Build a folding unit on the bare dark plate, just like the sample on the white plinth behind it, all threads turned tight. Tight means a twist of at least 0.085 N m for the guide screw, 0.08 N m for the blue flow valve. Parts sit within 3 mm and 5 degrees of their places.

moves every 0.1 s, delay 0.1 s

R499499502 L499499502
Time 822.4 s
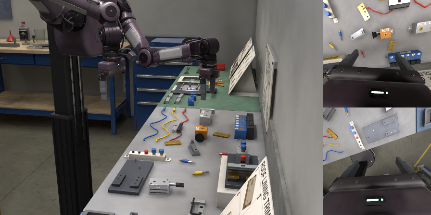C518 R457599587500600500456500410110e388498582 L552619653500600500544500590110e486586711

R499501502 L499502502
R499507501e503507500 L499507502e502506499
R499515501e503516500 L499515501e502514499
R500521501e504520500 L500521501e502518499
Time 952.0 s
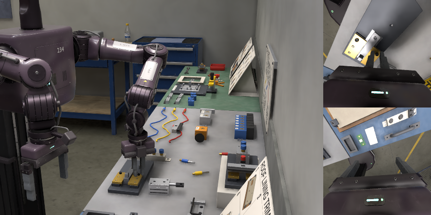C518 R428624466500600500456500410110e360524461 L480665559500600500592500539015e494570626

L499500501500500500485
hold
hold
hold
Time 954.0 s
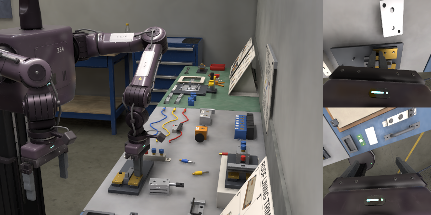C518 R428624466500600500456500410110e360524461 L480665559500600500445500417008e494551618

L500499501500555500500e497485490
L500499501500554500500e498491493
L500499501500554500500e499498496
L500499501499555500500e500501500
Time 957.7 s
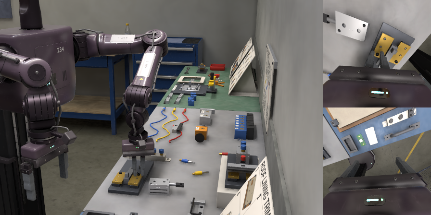C518 R428624466500600500456500410110e360524461 L480665559500600500405500468015e494558621

L500499501500448500500
L500500502500448500500
L499500501500448500500e500510505
L499500501500448500500
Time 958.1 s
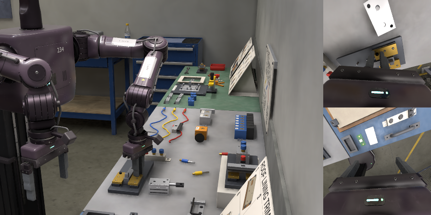C518 R428624466500600500456500410110e360523461 L480665559500600500457500410015e494564624

L500499501500448499500
L500500502500448500500
L499500501500449500500e499510503
L499499501500448500500e500502500
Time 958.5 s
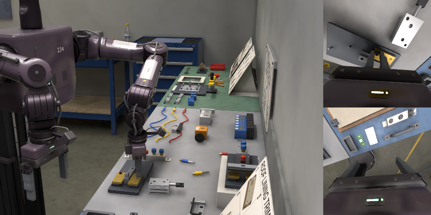C518 R428624466500600500456500410110e360523461 L480665559500600500534500406015e494569626

L499499501500448500500e500499497
L500499501500448500500
L500500501500448500500e500500499
L500500502500448500500e500498498
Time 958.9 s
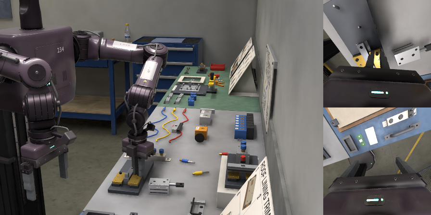C518 R428624466500600500456500410110e360524461 L480665559500600500591500458015e494569626

L499499501500460500500
L499500502500481500500
hold
hold
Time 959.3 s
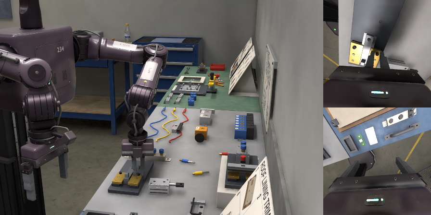C518 R428624466500600500456500410110e360523461 L480665559500600500600500503015e494570626

L499499501500500500485
hold
hold
hold
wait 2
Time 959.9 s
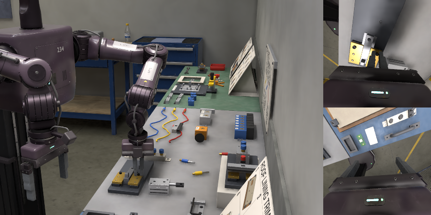C518 R428624466500600500456500410110e360523461 L480665559500600500600500503008e494570626

L499500501500504500500
L499500501500512500500
L499500501500524500500
L499500501500539500500e501492495
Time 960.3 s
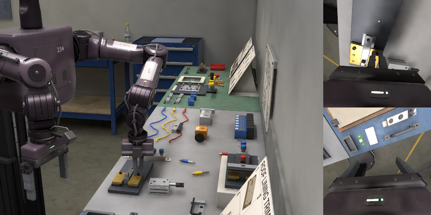C518 R428624466500600500456500410110e360523461 L480665559500600500600500490008e494569626

L499500501500548500500
L499500501500550500500e501488494
L499500501500550500500
L499500501500550500500
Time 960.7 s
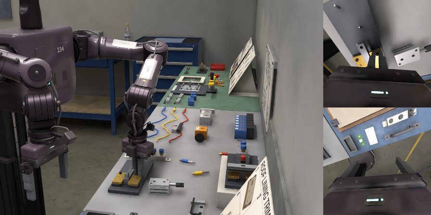C518 R428624466500600500456500410110e360523461 L480665559500600500575500434008e494565624

L500500501500551500500e500489493
L500500501500551500500
L500500501500550500500
L499500501500550500500e500487494
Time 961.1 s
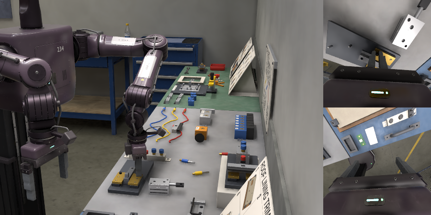C518 R428624466500600500456500410110e360523461 L480665559500600500508500400008e494560622

L499500501500550500500
L499500501500551501500
L499500501500551501500e498486491
L499500501500550500500
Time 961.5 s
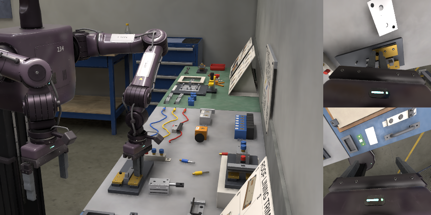C518 R428624466500600500456500410110e360523461 L480665559500600500429500429008e494553618

L499500501499550500500
L499500501499551500500
L499500501500550500500e498492493
L499500501500550500500e499496496
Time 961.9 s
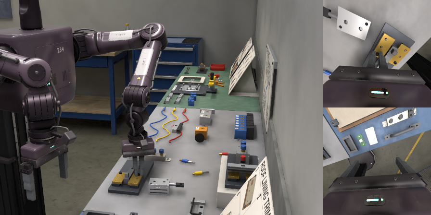C518 R428624466500600500456500410110e360524461 L480665559500600500400500498008e493548615

L499500501500551500500e500502499
L499500501500551500500e500501499
L499500501500550500500e500501499
L499500501500550500500
